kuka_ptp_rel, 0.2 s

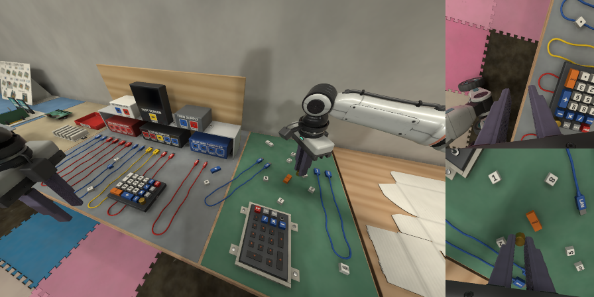R joints 93 56 -90 101 84 -99 -47, 470 -335 87, 2 -18 -98, 100 3 2, 15. L joints 92 70 -80 114 -84 101 -51, 398 336 126, 0 0 -100, 100 -9 0, 29. Torso joints 295. Base. Head -8 39. Camera 155 -12 475, 77 -11 -63, -14 -99 0

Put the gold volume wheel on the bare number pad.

R: PTP_REL {A1 -0.95, A2 -0.97, A3 1.29, A4 8.82, A5 3.08, A6 -2.29, A7 20.84}
R: GRIP(0.0)
